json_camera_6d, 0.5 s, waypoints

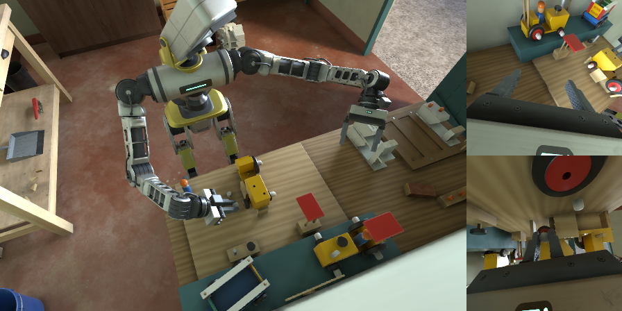R 1 176 875, 76 11 64, -38 -72 58, 18. L 412 -36 832, -21 97 12, -95 -23 20, 90. Base. Camera 918, -5 -54 -84
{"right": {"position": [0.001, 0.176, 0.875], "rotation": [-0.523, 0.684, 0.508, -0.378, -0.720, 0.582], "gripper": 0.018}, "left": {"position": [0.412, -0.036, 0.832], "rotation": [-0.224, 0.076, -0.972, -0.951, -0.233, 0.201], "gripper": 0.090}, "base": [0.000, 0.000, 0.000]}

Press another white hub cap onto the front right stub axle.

{"right": {"position": [0.012, 0.181, 0.889], "rotation": [-0.541, 0.611, 0.578, -0.335, -0.787, 0.518], "gripper": 0.009}, "left": {"position": [0.412, -0.036, 0.831], "rotation": [-0.224, 0.076, -0.971, -0.951, -0.233, 0.202], "gripper": 0.090}, "base": [0.000, 0.000, 0.000]}
